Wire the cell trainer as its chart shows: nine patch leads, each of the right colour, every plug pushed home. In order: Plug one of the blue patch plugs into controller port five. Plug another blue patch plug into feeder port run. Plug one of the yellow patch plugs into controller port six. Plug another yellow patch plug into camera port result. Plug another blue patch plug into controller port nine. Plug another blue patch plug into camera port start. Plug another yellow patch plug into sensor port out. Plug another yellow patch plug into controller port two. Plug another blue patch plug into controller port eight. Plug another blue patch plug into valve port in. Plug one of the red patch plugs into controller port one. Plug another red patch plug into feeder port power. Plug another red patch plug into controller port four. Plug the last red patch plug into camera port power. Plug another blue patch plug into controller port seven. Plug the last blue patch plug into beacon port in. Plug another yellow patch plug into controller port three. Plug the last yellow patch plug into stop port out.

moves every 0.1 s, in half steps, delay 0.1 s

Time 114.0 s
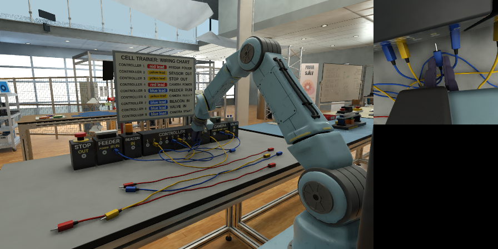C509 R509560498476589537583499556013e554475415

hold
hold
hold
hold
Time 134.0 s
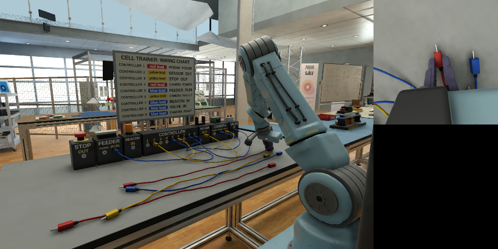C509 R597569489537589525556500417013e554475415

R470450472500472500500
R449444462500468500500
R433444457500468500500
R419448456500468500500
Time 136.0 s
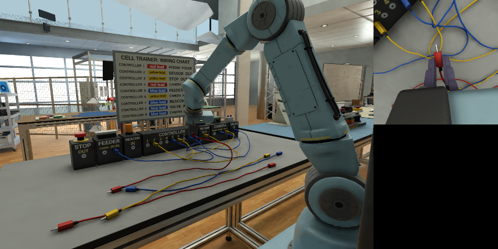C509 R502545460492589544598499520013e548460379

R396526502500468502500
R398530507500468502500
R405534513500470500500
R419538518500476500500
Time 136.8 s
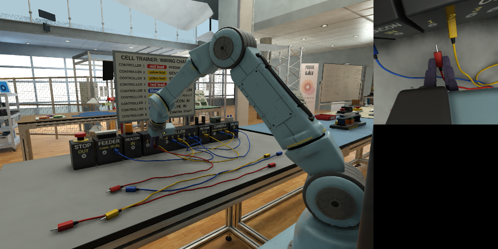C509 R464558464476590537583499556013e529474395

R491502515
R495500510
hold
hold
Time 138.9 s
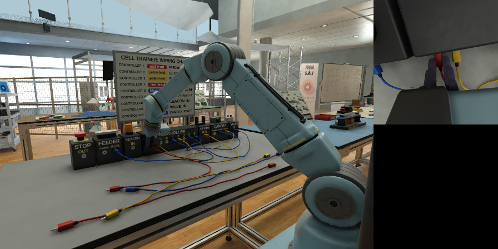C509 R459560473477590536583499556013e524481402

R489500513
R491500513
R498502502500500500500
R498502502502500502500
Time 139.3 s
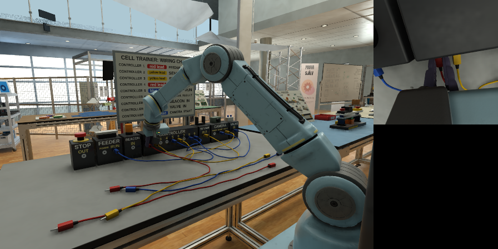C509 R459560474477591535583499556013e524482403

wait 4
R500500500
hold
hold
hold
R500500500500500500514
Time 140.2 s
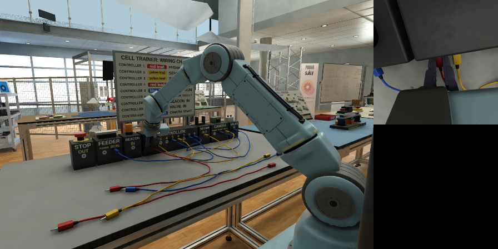C509 R459560474477590536583499556013e524481402

R500500500500500500508
hold
hold
hold
R500496498
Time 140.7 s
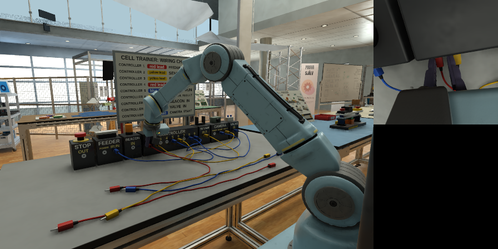C509 R458560473476590536583499556021e524481402

R498492496502500500500
R500482494
R501470492500498500504
R503462480500494502500
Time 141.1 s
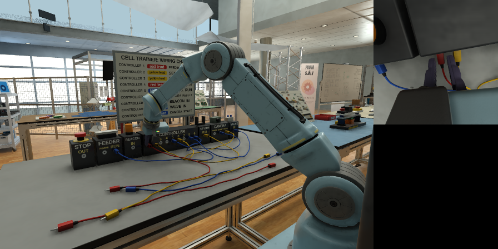C509 R458557472477590537583499556021e524480401

R503462460500488502500
R500470440500478500500
R497480430500468500500
R492488424500464500500
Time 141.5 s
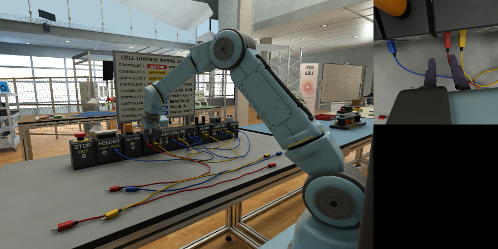C509 R458550463471590534575499566025e530474396

R492492422500464500500
R490496424500466500500
R490496422500464500500
R490498422500464500500
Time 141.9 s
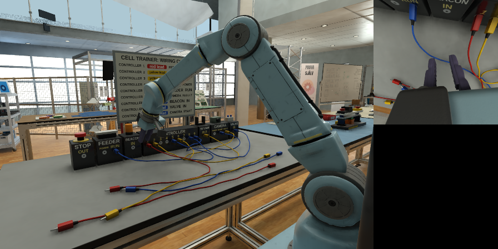C509 R457548446463590525555499584025e536469392

R490502422500464500500
R490504422500464502500
R490506421500464502500
R492508422498466500500
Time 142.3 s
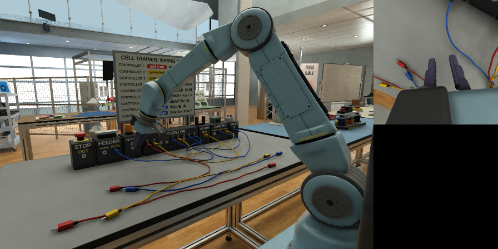C509 R454549428457589514529499596025e541466389

R490510424498464500500
R490512424500464500500
R492514422500464500500
R492520422500464500500
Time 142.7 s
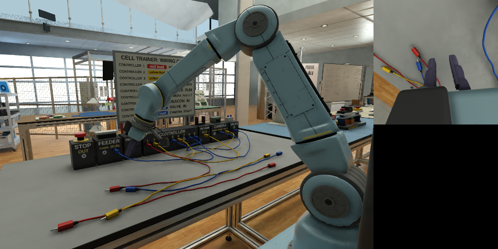C509 R452551411455589502503499600025e543465389

R491524428498464500500
R491530438498466500500
R495534452500466502500
R498530468500470502500
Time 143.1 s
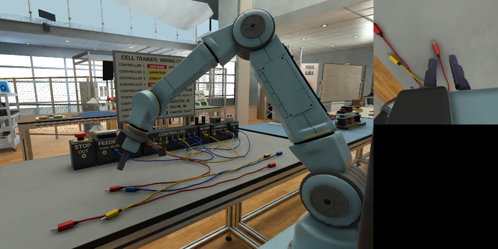C509 R450557396456589489476500597025e541466391

R501526486498478500500
R496518494498486500500
R490512499
R492508497
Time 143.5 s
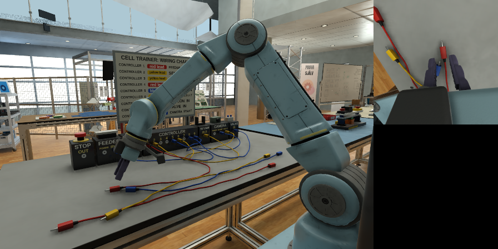C509 R450562393458589482461500592025e539470397

hold
hold
R498508502
R496520504
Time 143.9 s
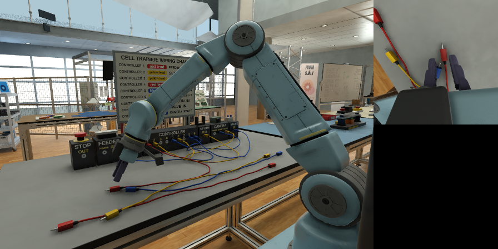C509 R449563393458589482462500592025e537471398

R496530504
R498534504
R500528502
R500520500502500500475
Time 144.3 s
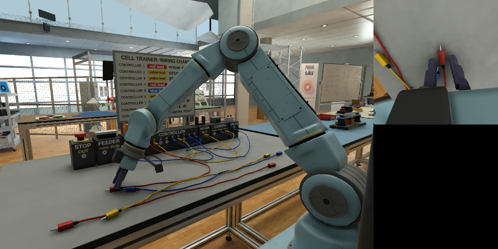C509 R448569394458589482462500592025e535473400

R498510500
R498504502
hold
R500500502
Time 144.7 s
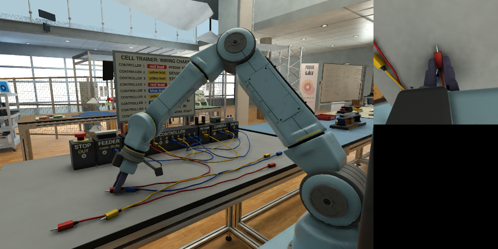C509 R448571394458589483461500592013e533474400

hold
hold
hold
hold
R500490502500508500500
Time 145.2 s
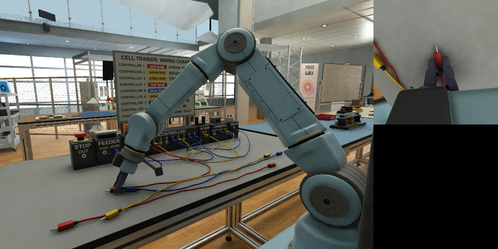C509 R448571394458589483462500592013e533474400

R500480506500518500500
R501468508500526500500
R497458514500532498500
R494448523500534498500
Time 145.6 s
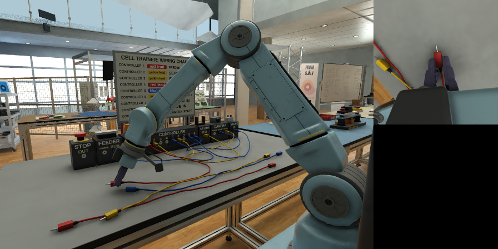C509 R448566396456589489476500597013e535471395

R488442529500536500500
R485444537500536500500
R479446542502536500500
R475454548502534500500
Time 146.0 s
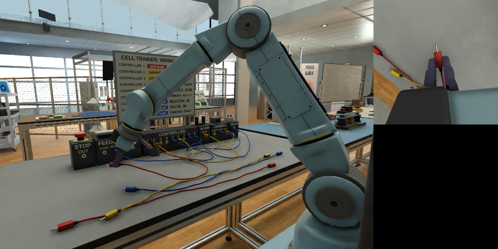C509 R445554403455589502503500600013e536466386

R472462552500534500500
R470476556500536500500
R466484559500536500500
R466496561500536500500
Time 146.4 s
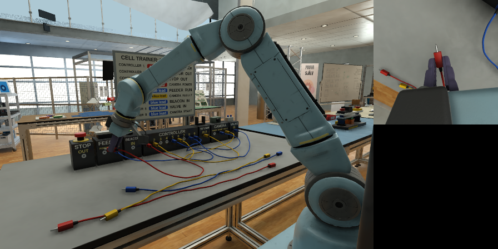C509 R439546415457589514530499595013e532467382

R466508563500536500500
R466520557500536500500
R468528554502534500500
R472536552502536500500
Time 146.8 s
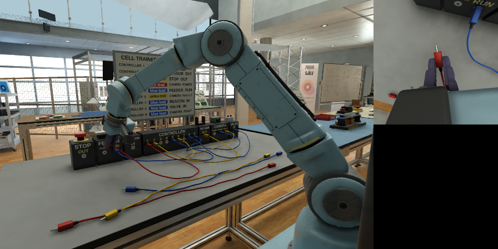C509 R432549428463589525555500584013e522474383

R474540550500536500500
R477538540500536500500
R482534531500534500500
R487526521500528500500
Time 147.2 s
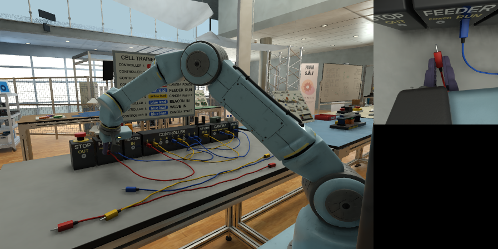C509 R426557438471589534576499566013e510484383

R491518517502520500500
R493508515
R491502513500502500500
R495500510
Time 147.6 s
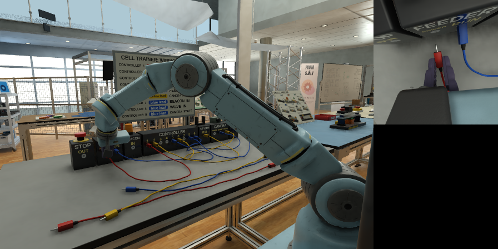C509 R424560442476589538583499556013e504490382

hold
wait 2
R500500502
R498500506
R497500510498500498500
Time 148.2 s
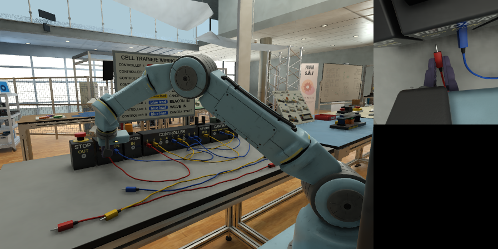C509 R424560443475589538583499556013e504491384

R497500510
R495500508
R494500506
R495502508
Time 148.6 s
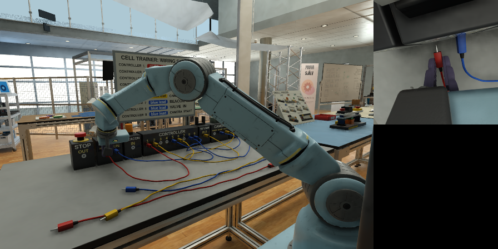C509 R423560445476590537583499556013e503493386

R495500508
R495498508
R495500508
R493500511
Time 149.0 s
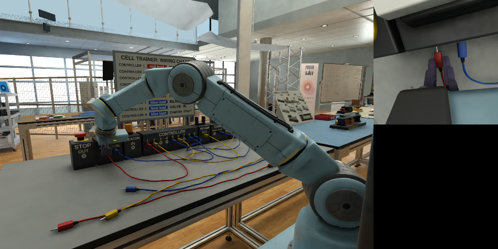C509 R422560446476590537583499556013e502494387

R493500511
R493500511
R493500513
R491502515
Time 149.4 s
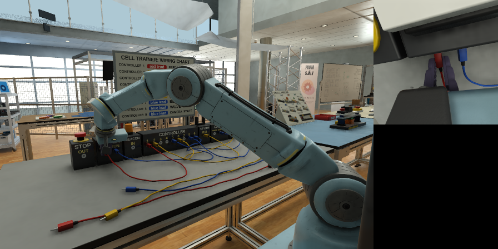C509 R421560448477590537583499556013e501496388

R491500515
R491500513
R500502502
hold
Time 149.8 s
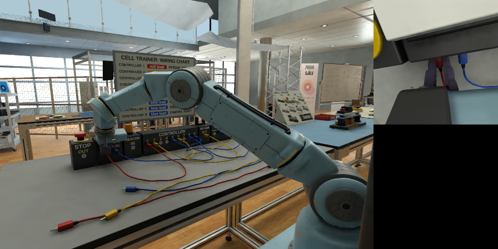C509 R420560449477590536583499555013e500498389

hold
R498500502
hold
hold
R500500500
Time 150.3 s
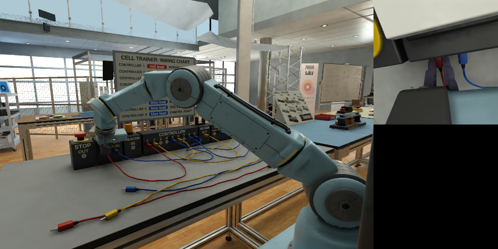C509 R420560449476590537583499556013e501497389

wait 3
R500500500500500500514
R500500500500500500508
hold
hold
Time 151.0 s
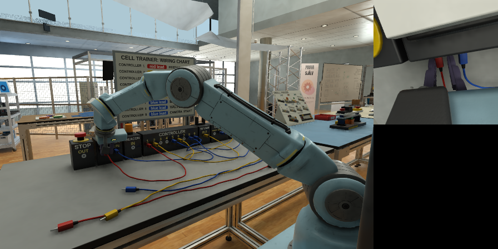C509 R420560449476590537583499556021e501497389

hold
R500494498
R500486494
R501474492
R505468486500498500504
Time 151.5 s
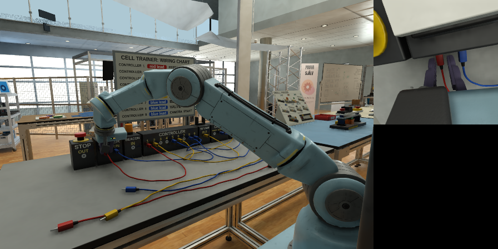C509 R420558448476590537583499556021e501496388

R510464467500490500500
R514466445500482500500
R515474431500474500500
R514482423500466500500
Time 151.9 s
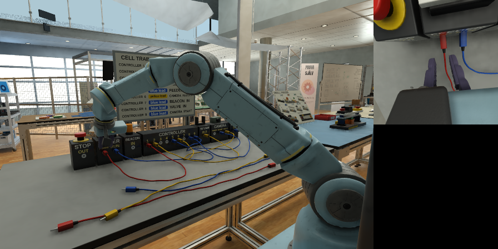C509 R422551439472590535577499564025e506489384

R514490419500464500500
R516492415500462500500
R514494417500462500500
R514496419500464500500
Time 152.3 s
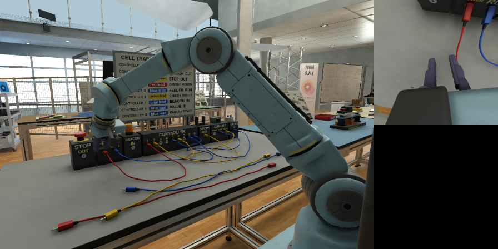C509 R426548421464589526556499583025e515478379

R514500417500464500500
R514502417498464500500
R514502419498464500500
R516504417500462500500
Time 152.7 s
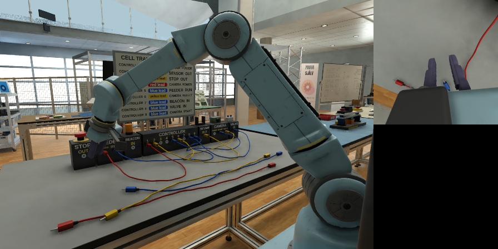C509 R428548403458590515532499595025e522472376

R516504415500462500500
R514506417500464500500
R514508417498464500500
R516510415498462500500
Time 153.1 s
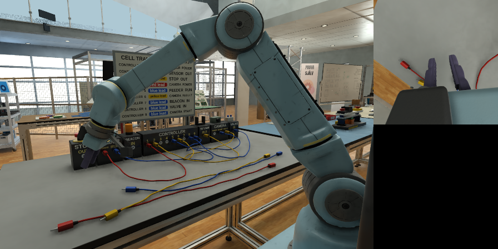C509 R432550384455589503504499600025e527468374

R516512417500464500500
R514516419500464500500
R514522417498462500500
R515528425498464500500
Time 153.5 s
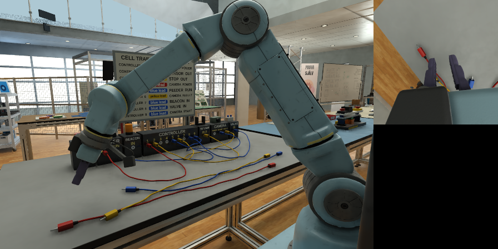C509 R435553365457589489475499597025e529467374

R514530439500464500500
R511530453500466500500
R506528473498472500500
R499524488498482500500
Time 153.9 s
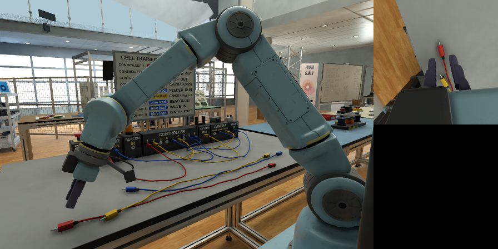C509 R438559353461589478451500587025e526470377

R494516494500492500500
R492510497
R494504498
R498502500
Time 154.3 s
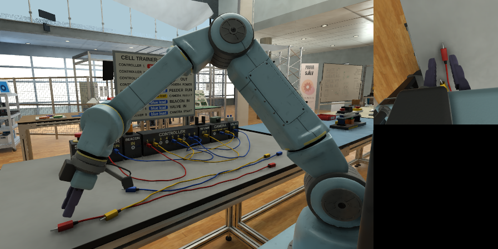C509 R436562352462589476446500584025e523472379

hold
hold
R498508504
R496518506
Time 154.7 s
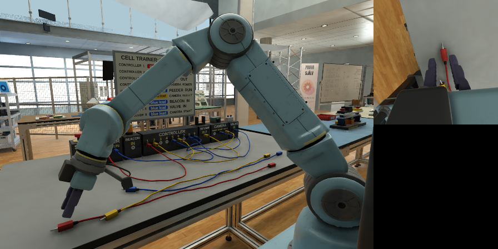C509 R436563352462589476446500584025e522473379

R496528506
R498532502
R498528502
R498520502500500502475
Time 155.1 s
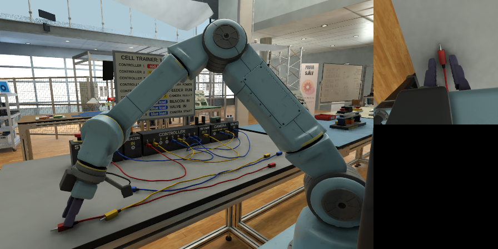C509 R436569353462589476446500584025e520475380

R500510502
R500504502
R498500502
hold
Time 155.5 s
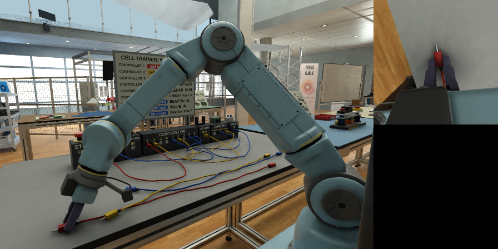C509 R435571353462589476446500584013e518476381

hold
hold
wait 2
R504488506500508500500
R507474514500514500500
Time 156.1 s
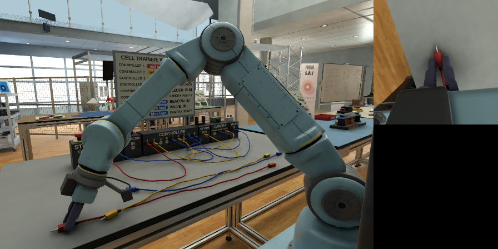C509 R435571353462589476446500584013e518476381

R514460527500522500500
R521454547500528498500
R531448566500530500500
R534452582500530500500
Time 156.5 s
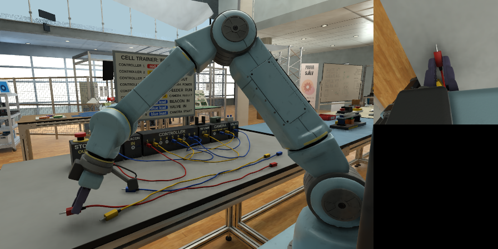C509 R438564358459589481458500591013e526470378

R537456590500530498500
R539462593500530498500
R541468595500532500500
R539472597500532500500
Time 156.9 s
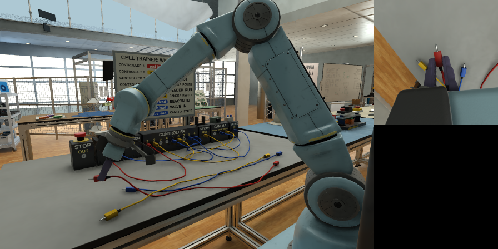C509 R447553379456589492483500598013e538463378

R539478597500530500500
R541480601500530500500
R541486599502530498500
R540488601502532498500
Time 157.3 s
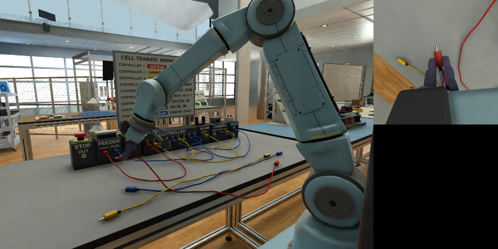C509 R456547400455589503506500600013e547460380

R540494601500532500500
R541496601500530500500
R540500601502530500500
R538504602502530500500
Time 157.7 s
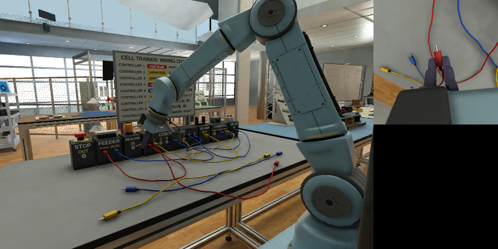C509 R465546423457589513530500595013e550460382

R540510601500532500500
R539512599500532500500
R535516600500530500500
R536522602500530498500
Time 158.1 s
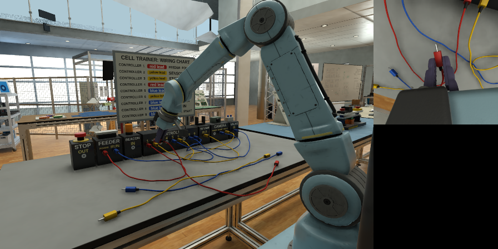C509 R474547445462589524552500585013e549462388

R533528600500530500500
R531530598502532500500
R524534586502532500500
R515532567500530500500
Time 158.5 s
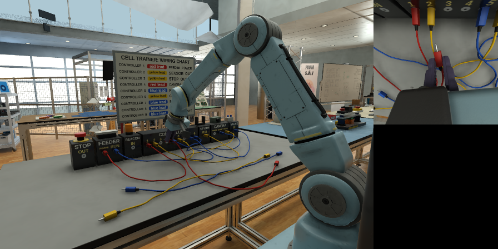C509 R482553467469589532570500571013e545467398

R505528548500524500500
R498522532500518500500
R493512521
R491504515
